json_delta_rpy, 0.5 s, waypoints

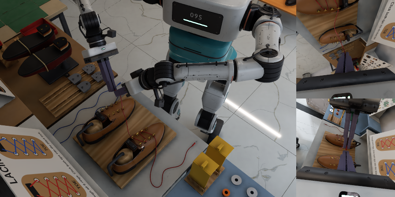R 502 -184 251, 44 51 -74, 90 -26 36, 2. L 511 -146 257, 8 -69 -72, 90 -26 36, 4. Base. Camera 967 264 1071, -48 -30 -82, -47 88 -4

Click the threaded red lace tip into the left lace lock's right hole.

{"right": {"position": {"x": -0.9, "y": -1.8, "z": 0.0}, "grip": 0.12}, "left": {"position": {"x": 2.0, "y": 4.5, "z": -0.9}, "rotation": {"roll": 1.0, "pitch": -1.2, "yaw": -1.3}, "grip": 0.00}}
